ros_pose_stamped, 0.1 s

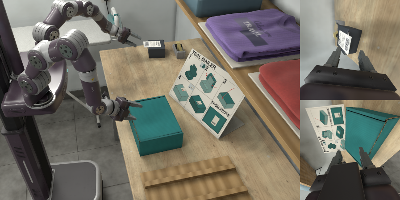R 473 -243 214, 74 36 -57, -47 -33 -82, 55. L 548 557 99, 86 -4 -51, -51 3 -86, 55. Base. Camera 411 -1275 1186, 9 75 -66, 99 -12 0
right_pose: {position: {x: 0.4733, y: -0.2433, z: 0.2140}, orientation: {x: -0.773, y: 0.434, z: -0.263, w: 0.381}}
right_gripper: {position: 0.0554}
left_pose: {position: {x: 0.5480, y: 0.5572, z: 0.0995}, orientation: {x: -0.597, y: 0.632, z: -0.356, w: 0.343}}
left_gripper: {position: 0.0550}
base: {forward: 0.0000, left: 0.0000, turn_left: 0.000}

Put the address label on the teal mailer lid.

right_pose: {position: {x: 0.4730, y: -0.2409, z: 0.2149}, orientation: {x: -0.774, y: 0.433, z: -0.264, w: 0.380}}
left_pose: {position: {x: 0.5475, y: 0.5594, z: 0.0983}, orientation: {x: -0.597, y: 0.631, z: -0.357, w: 0.343}}
